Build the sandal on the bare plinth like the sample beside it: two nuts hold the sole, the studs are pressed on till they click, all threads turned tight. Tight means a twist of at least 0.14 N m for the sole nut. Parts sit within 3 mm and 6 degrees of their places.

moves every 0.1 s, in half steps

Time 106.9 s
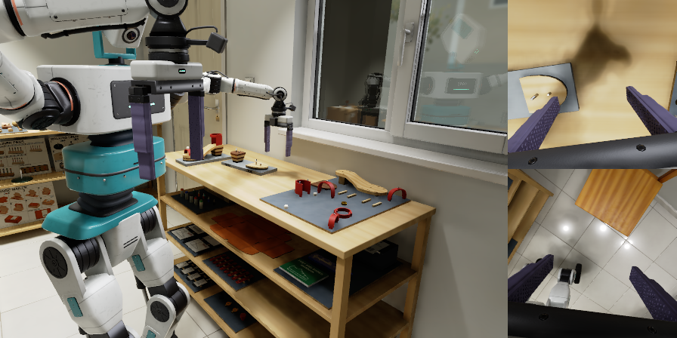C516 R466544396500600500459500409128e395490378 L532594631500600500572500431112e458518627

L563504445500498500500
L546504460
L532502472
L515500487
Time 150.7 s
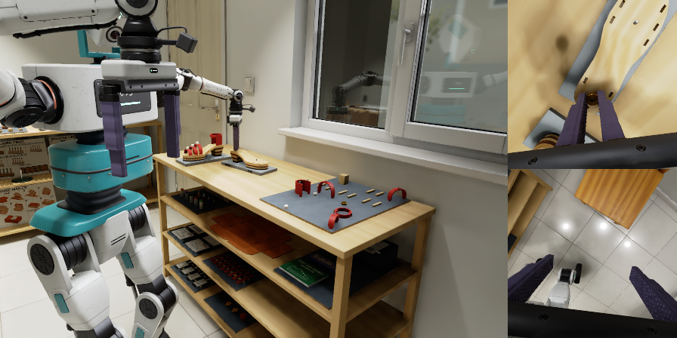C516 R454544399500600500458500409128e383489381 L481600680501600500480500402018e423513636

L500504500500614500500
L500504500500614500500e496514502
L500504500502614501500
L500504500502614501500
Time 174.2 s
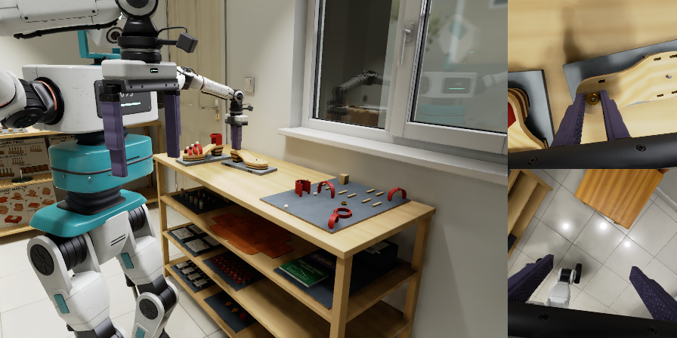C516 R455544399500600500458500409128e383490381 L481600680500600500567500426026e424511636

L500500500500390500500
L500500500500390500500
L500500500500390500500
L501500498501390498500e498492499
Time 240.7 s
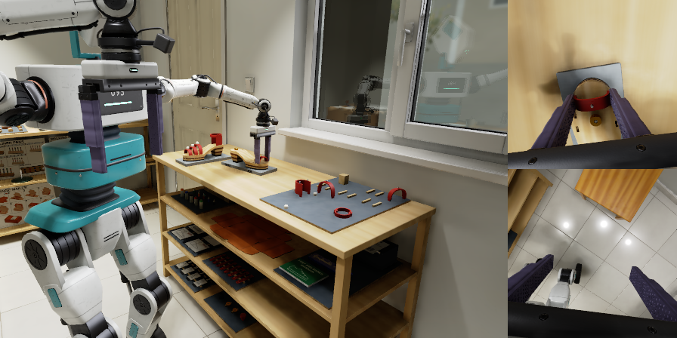C516 R445544404500600500457500410128e373490387 L514608648499600500429500429057e443520635

L500486500
L500480500
L500482500
hold
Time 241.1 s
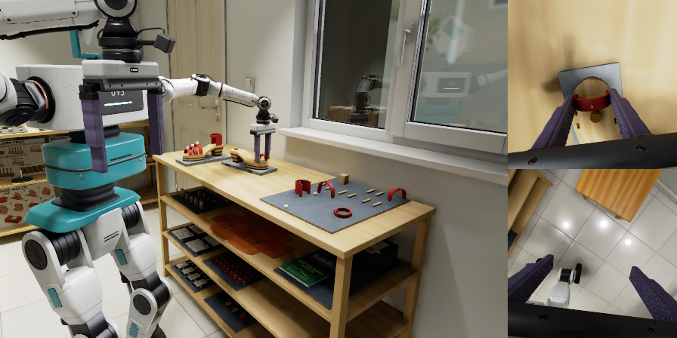C516 R445544404500600500457500410128e373490388 L514605648500600500429500429057e442519635

hold
hold
L500502500
L500504500
hold
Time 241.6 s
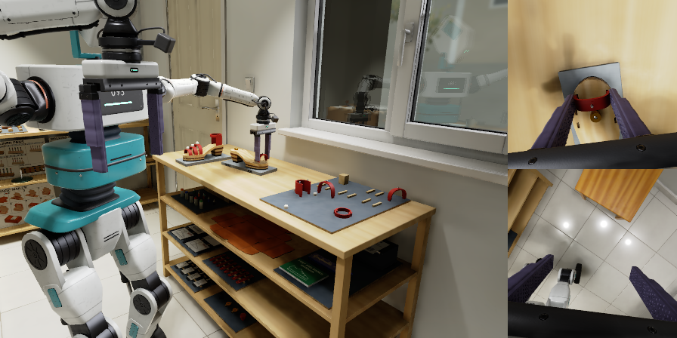C516 R445544404500600500457500410128e373490388 L514605648500600500429500429057e442519635

hold
hold
L500506500
L500512500
L500516500500498500500
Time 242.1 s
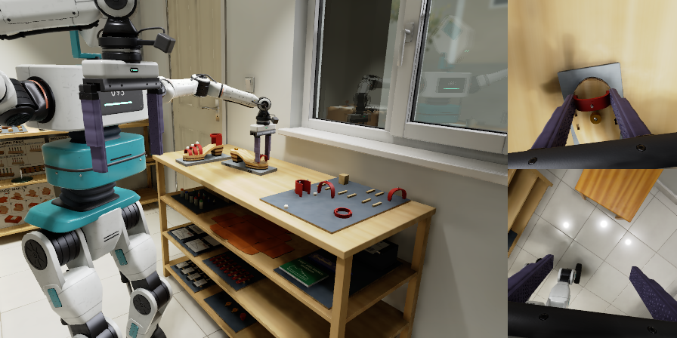C516 R445544404500600500457500410128e373490388 L514606648500600500429500429057e443519635

L500516500
L500510500
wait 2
L500502500
L500500500500500500510
hold
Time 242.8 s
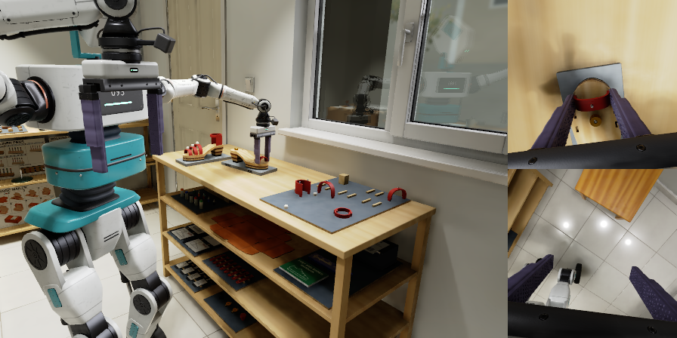C516 R445544404500600500457500410128e373490388 L514608648500600500430500429057e443519635

hold
hold
hold
hold
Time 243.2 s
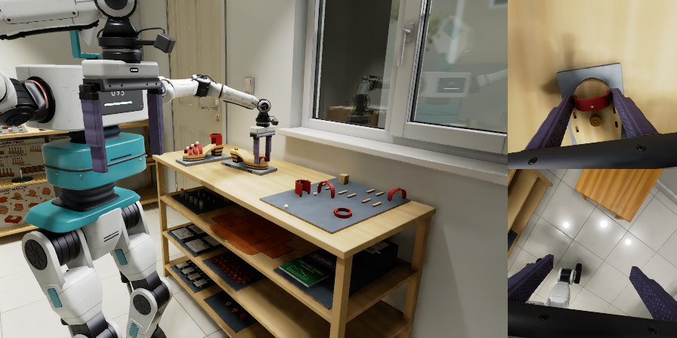C516 R445544404500600500457500410128e373490388 L514608648500600500430500429067e443519635

L500496500
L500474500
L500448500501498498500
L498426503502486497500
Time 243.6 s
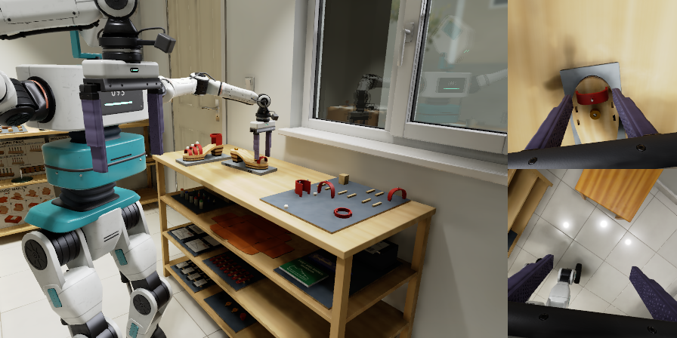C516 R445544404500600500457500410128e373490388 L514603648500600501430501428067e441517635

L492422507504470495465
L485444513503450492500
L481472518505434491500e460470509
L480490520504428488500
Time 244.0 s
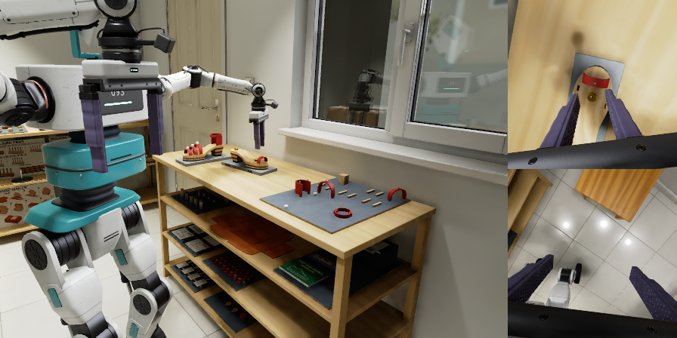C516 R445544404500600500457500410128e373490388 L510590651506600506466507406033e434510637

L481496518502426484500
L478500519501424483500
L478502519501424483500
L481504518499426482500
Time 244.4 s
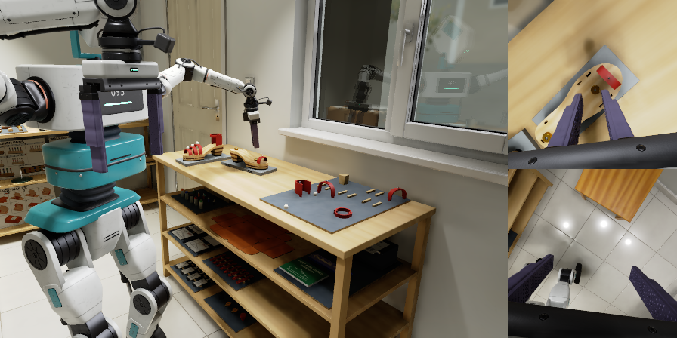C516 R445544404500600500457500410128e373490388 L506590655513599512516510402032e426503638

L481504518497432480500e469478501
L483502515498442483500e472484501
L487502510497452485500
L490502510497464490500
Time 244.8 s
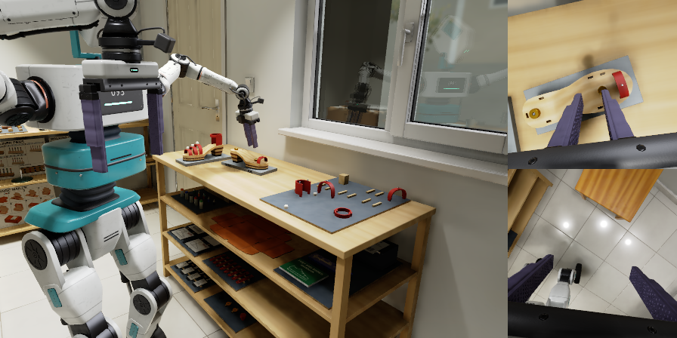C516 R445544404500600500457500410128e373490388 L502591658519597518561502421032e420499638

L492502507498476493500
L498500503498488496500
hold
L500500500
hold
B501500501
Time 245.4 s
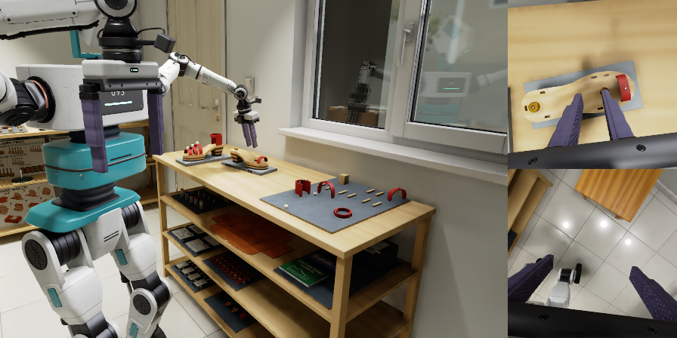C516 R445544404500600500457500410128e373490388 L502591659520596518567500426032e419497638

B509500509
B524500523
R506502499 L502502501 B540501537
R508504499 B549502546
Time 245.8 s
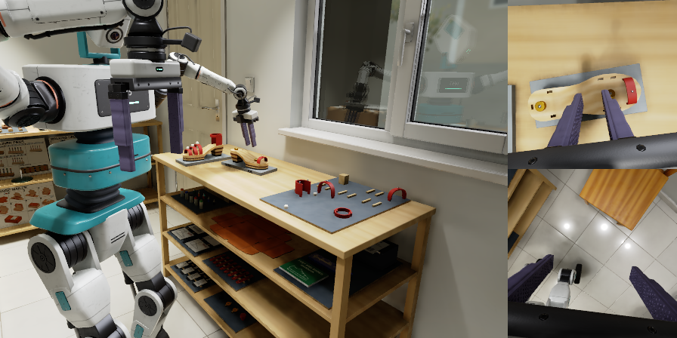C516 R460543405501600500462500407128e389490384 L500591663519596519571500430032e420497637

B551503549
B546502544
B534501533
B518500518
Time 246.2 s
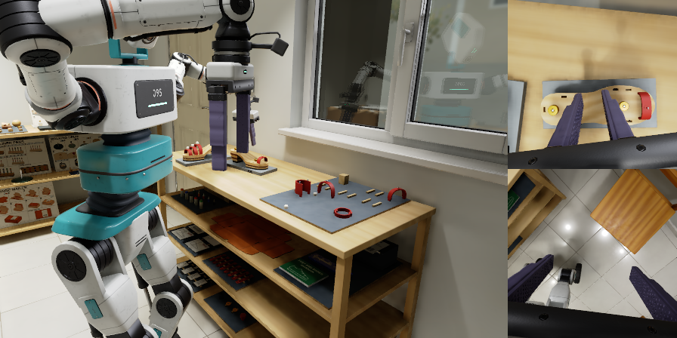C516 R493544410499600500475500403128e425490380 L499591671516596522580500440032e422497635

R493498500 L498498499 B507500501
B509500486
B520500472
L507502498 B533499459
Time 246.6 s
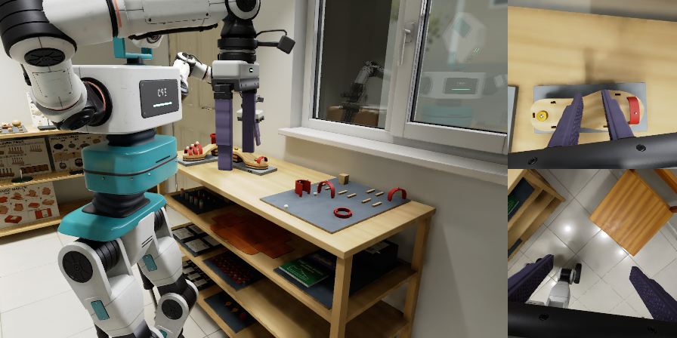C516 R494543406500600500472500404128e426490378 L509591667518596521578499437032e431497633

R505504496 L508502496 B544498448
R501502496 B551497440
L501498498 B556497433
R500500497 B560496428
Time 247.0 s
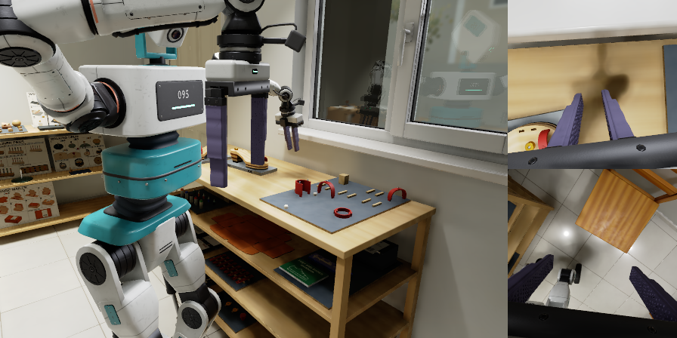C516 R495544384500600500455500411128e423490368 L557591638521596518566500425032e474498618

L501500498 B561496426
B560496427
L498498499 B557496430
B553497436
